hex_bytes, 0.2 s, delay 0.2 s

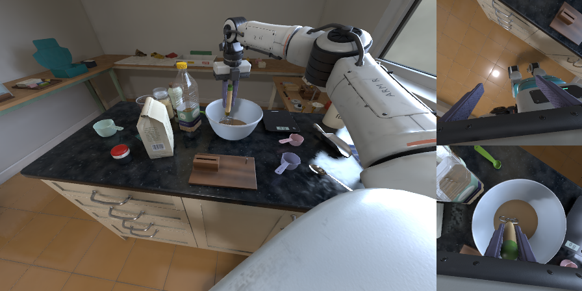R 44 292 602, -3 99 12, 97 0 25, 25. L -243 37 -23, 0 100 0, 85 0 53, 128. Base. Head -32 42. Camera 1349, 0 67 74, 100 0 0

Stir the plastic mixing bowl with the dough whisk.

7699627EC800800800FFF800800800800800800000800800800800800
